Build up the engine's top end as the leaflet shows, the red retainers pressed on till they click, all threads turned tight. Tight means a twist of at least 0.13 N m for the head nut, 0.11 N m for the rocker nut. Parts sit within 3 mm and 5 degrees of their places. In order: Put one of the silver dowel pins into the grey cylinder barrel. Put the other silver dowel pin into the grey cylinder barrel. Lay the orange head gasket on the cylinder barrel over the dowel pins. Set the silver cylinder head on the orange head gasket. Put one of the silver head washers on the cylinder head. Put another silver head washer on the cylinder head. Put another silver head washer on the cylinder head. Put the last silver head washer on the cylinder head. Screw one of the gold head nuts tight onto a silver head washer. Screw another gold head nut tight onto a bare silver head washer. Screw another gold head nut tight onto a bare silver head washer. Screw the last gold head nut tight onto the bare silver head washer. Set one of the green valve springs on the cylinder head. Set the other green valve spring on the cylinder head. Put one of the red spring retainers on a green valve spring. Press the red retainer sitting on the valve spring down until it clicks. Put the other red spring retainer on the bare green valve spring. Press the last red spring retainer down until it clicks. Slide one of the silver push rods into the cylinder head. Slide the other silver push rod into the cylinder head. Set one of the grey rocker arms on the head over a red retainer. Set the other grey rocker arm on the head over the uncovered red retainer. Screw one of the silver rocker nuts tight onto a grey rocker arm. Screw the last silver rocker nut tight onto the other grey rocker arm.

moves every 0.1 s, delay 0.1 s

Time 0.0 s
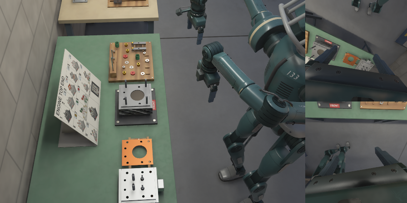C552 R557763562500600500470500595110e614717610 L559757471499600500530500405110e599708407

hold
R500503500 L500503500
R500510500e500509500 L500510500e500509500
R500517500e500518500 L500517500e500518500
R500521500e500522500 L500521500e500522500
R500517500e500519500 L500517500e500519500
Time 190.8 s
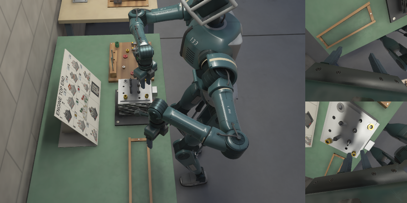C552 R497797519500600499566500575026e487753593 L510795434500600500561500579082e577750402

R483502560500485499500
R484508560501484499500
R484513561501484500500
R484517559500485500500
R484519559500485500500
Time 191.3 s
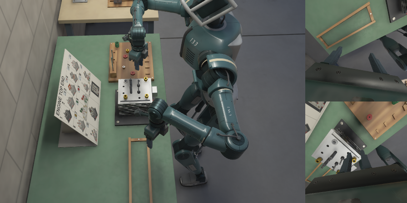C552 R488801551501600498542501591026e494755626 L510795434500600500561500579082e577751402

R484520558501485500500
R485521557501485500500e532502545
R485523557501484500500
R485524556500484500500
R485526556500484500500
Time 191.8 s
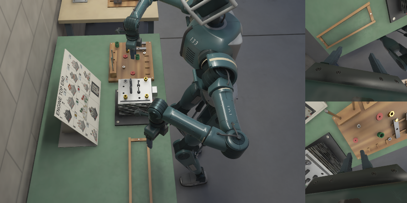C552 R480813582501600499515501599026e512757650 L510795434500600500561500579082e577750402

R485525555501485500500
R486527556501484500500
R486527554500484501500
R487526549500486501500
R489524542501488500500
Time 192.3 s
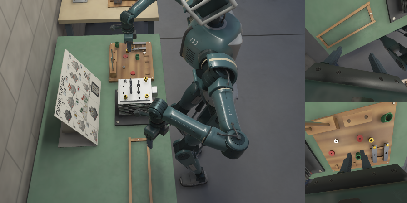C552 R473827611500600499487502599026e527758661 L510795434500600500561500579082e577750402

R492521531501491500500
R494517522500495500500
R497512513
hold
hold
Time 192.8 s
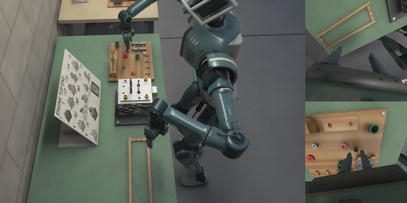C552 R470835621501600499479501598026e529760662 L510795434500600500561500579082e577750402

hold
hold
R499506500
R499513499
R500517499
R500516499
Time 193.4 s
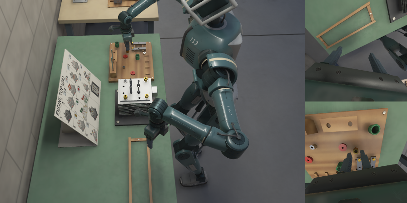C552 R470839621500600499479501598026e529761661 L510795434500600500561500579082e577750402

R500512500
R500509500
hold
hold
hold
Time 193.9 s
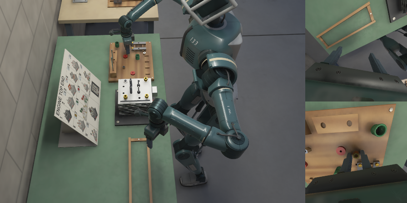C552 R470843621500600499479501598026e528763660 L510795434500600500561500579082e577750402

R500500500500501500492
hold
R500500500500500500492
R500500500500499500492
hold
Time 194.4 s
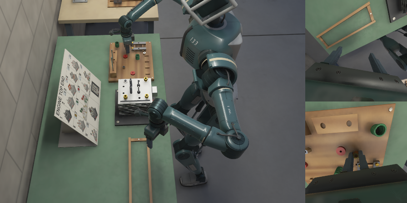C552 R470843621500600499479501598016e528763660 L510795434500600500561500579082e577750402

hold
R500500500500500500493
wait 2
R500492495
R500485490500498500500
R500482483500486500500
R500483477500473500500
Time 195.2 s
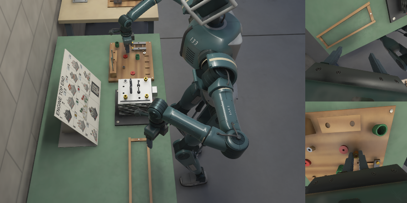C552 R470839618500600499476501597016e527762660 L510795434500600500561500579082e577750402

R500484472500462500500e488496494
R501483469500456500500e485495492
R501484468500455500500e484497490
R501484468500455500500e484498489
R501484467500454500500e482497487
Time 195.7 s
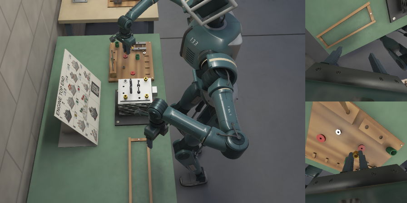C552 R470831603500600499416501554016e519760655 L510795434500600500561500579082e577751402

R501484467500454500500
R501485467500454500500
R501484467500455500500
R501484467500455500500
R501485467500453500500
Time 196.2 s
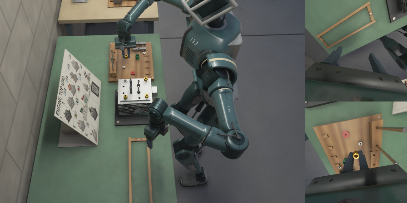C552 R471822585500600499404500473016e509759647 L510795434500600500561500579082e577751402

R501485467499453499500e480492478
R501486467500455499500
R501485466500454500500
R501485466499454500500
R501485467499454500500
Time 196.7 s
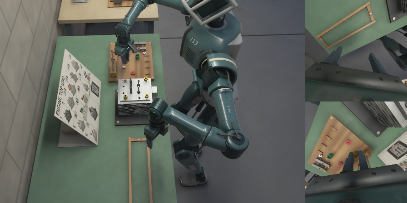C552 R471814567501600499459500409016e499755634 L510795434500600500561500579082e577750402

R502486467500454500500
R501487466500453500500
R501487466500454500500e487490473
R501487467499455500500
R502488468499456500500
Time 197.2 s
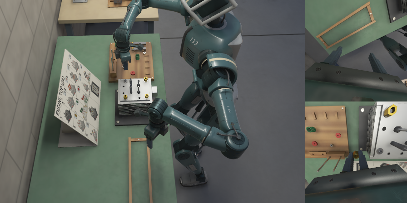C552 R472807549501600500542499409016e491751619 L510795434500600500561500579082e577750402

R502491471499461500500
R501493475500468500500
R500496479500480500500
R500499482500491500500
R501501489
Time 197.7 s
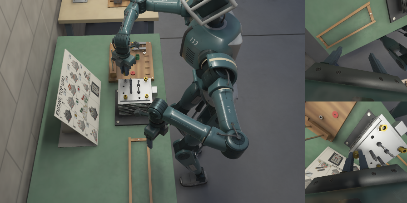C552 R472803535501600499584498445016e488750607 L510795434500600500561500579082e577750402

hold
hold
hold
R500505500500497500500
R500509500500494501500
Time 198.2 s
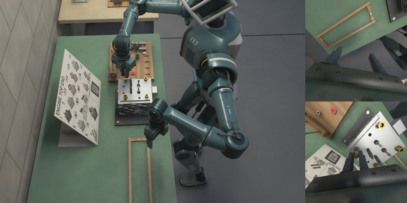C552 R473803533501600499585498447016e488751606 L510795434500600500561500579082e577750402

R500511500499494501500
R500511500499496500500
R500509500500498500500
R500506500
R500505500
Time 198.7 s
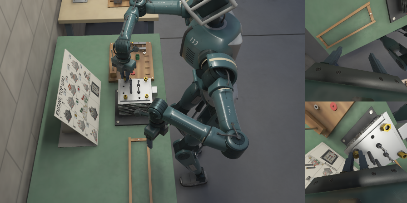C552 R473809533501600499589499454016e488753607 L510795434500600500561500579082e577750402

R500504500500504500500
R500503500500524500500e500500500
R500501500500545500500
R500501500500556499500
R500501500500559499500e500502499
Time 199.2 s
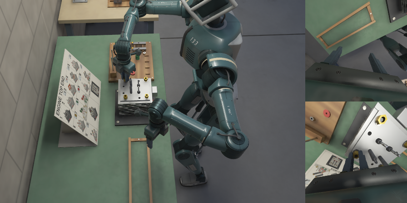C552 R473810533501600499560499420016e488754607 L510795434500600500561500579082e577750402

R500501500500559500500
R500501500500559500500
R500501500500558500500
R500501500500558500500e500502499
R500501501500558500500
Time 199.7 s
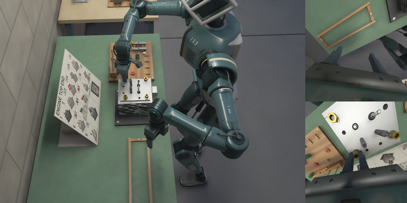C552 R472810533501600499457499409016e489756606 L510795434500600500561500579082e577750402

R500501501500559500500
R500501501500559499500
R501501501500558500500e500502499
R501501500500559500500
R501501500500559499500
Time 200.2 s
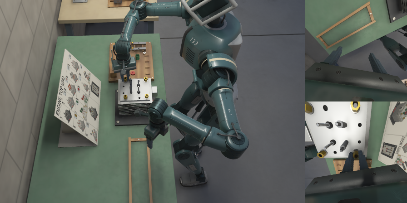C552 R472810533500600499400500495016e489757606 L510795434500600500561500579082e577751402

R501501500500559499500
R501501500500559500500e501505501
R501501500500558500500
R501501500500558499500
R501501500500558499500e501504501
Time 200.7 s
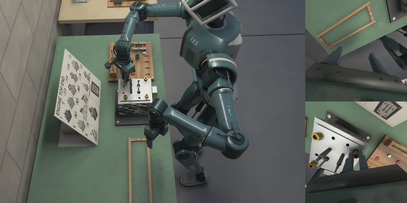C552 R472810533501600499449501586016e489761606 L509795434500600500561500579082e577751402

R501501500500558500500
R501501500500559500500
R501501500499558500500
R501501500499557500500e501505500
R501501500500558499500
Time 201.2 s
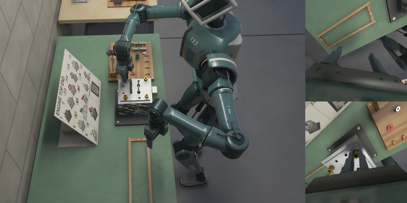C552 R472810533500600499551501586016e490763606 L509795434500600500561500579082e577751402

R501501500500559499500
R501501500500555500500
R501501500500534500500
hold
R501501500500502500500
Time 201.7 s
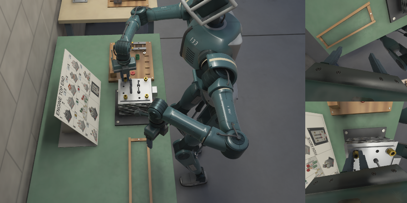C552 R472810533500600499598500518016e490766605 L510795434500600500561500579082e577751402

hold
hold
R501501500500499500510
hold
hold
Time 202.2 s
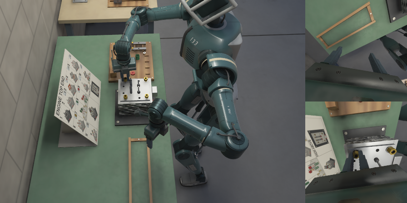C552 R473810533501600499598500518021e490766605 L510795434500600500561500579082e577751402

hold
R500500500500496500500
R500500500500476500500
R500500500500454500500e498491502
R500500500500443500500
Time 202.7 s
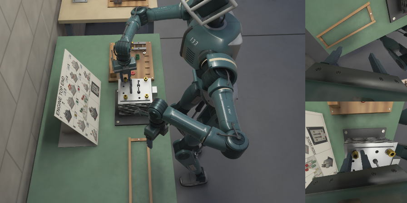C552 R473810533501600499591500541026e490765605 L510795434500600500561500579082e577751402

R499499500500441500500
R500500500500441499500
R500500500500442500500
R500500500500441500500e499492502
R500500500500441500500
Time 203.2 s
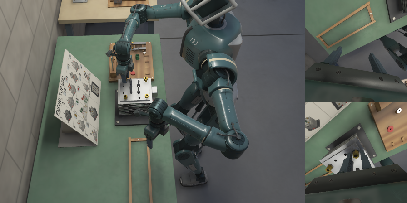C552 R473810533501600499507501600026e489761606 L510795434500600500561500579082e577750402

R499500500500441500500
R500500501500440500500
R500499501500441500500
R500500500500441500500e499493501
R499500499500441500500
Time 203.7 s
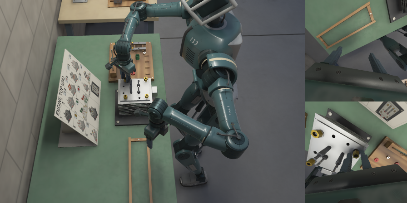C552 R473810533501600499415501552026e489759606 L510795434500600500561500579082e577750402

R499500500500441500500
R500500500500441500500
R500500500500441500500
R500500500500441500500
R500500500500441500500e499494500
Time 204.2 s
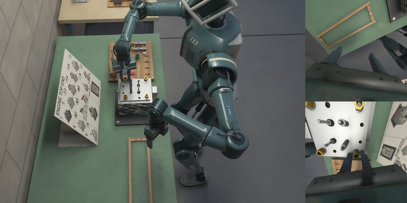C552 R472810533501600499415500448026e489757606 L510795434500600500561500579082e577750402

R500500500500441500500
R500499500500441500500
R500500500500441500500
R500500500500442500500e500496501
R500500499500442500500
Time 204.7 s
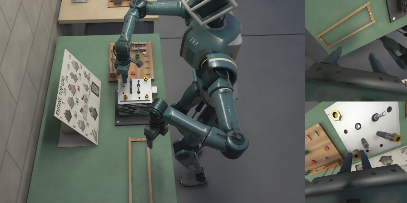C552 R473810533501600499507499400026e488755606 L510795434500600500561500579082e577751402

R500500499500445500492
R500500500500465500500
hold
R500500500499498500492
R500500500
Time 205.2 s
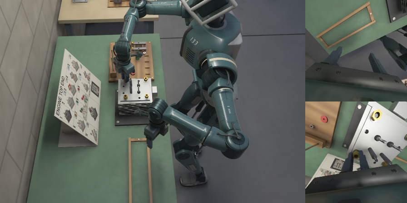C552 R473810533501600499565499424017e488754606 L510795434500600500561500579082e577750402

hold
R500500500500505500500
R500500500500525500493e500499501
R500500500500546500500
R500500500500556500500
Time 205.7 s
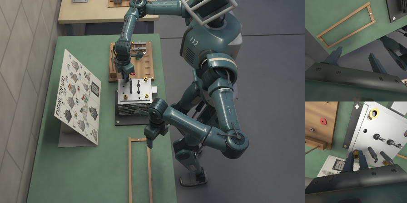C552 R473810533501600499545499410016e488754607 L510795434500600500561500579082e577751402

R500500500500559500500e500502499
R500500500500558500500
R500500500500559500500
R500500500500559500500e500502499
R500500500500559500500
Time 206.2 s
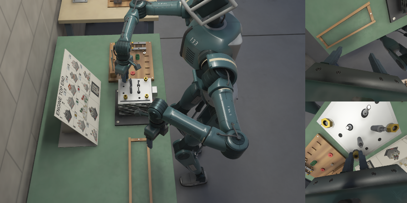C552 R472810533500600499442500419016e489756606 L510795434500600500561500579082e577751402

R500500500500559499500
R500500501500559499500
R501500500500559500500e501503502
R501500500500559500500
R501500500500559500500
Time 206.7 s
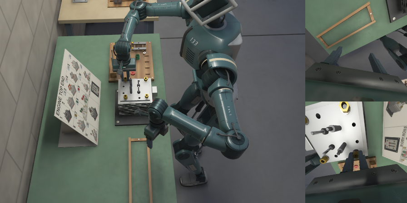C552 R472810533501600499401501514016e489758606 L509795434500600500561500579082e577750402

R501500500500559500500e501505501
R501500500500559500500
R501500500500559500500
R501500500500558500500e501505501
R501500500500559500500
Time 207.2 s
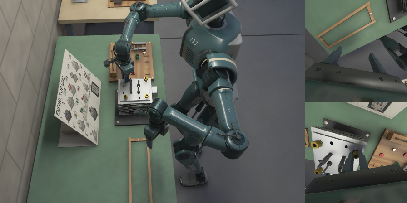C552 R472810533501600499467501594016e489761606 L509795434500600500561500579082e577751402

R501500500500559500500e501504500
R501500500500559500500
R501500500500558500500
R501500500500559500500e501506500
R501500500500559500500
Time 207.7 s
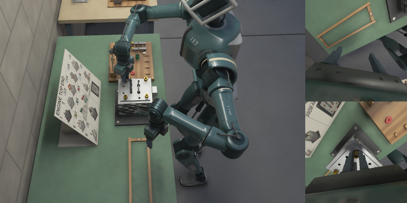C552 R472811533501600499568500573016e490764606 L509795434500600500561500579082e577751402

R501500500500555500510
R501500500500535500500
hold
hold
hold
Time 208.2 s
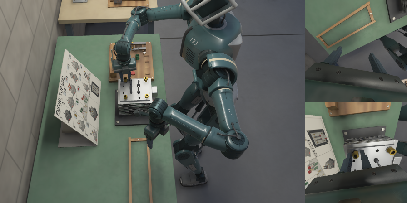C552 R473811533501600499598500518026e490766605 L510795434500600500561500579082e577751402

hold
R500500500500476500500
R500500500500452500500e498490502
R500500500500442500500
R499500500500441500500
R500500500500442500500
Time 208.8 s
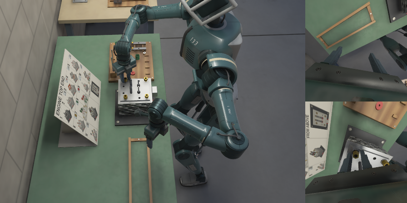C552 R473811533501600499566500575026e490763606 L510795434500600500561500579082e577751402

R500500501500441500500
R500500501500441500500
R500500500500441500500e499493502
R500500500500442500500
R500500500500441500500
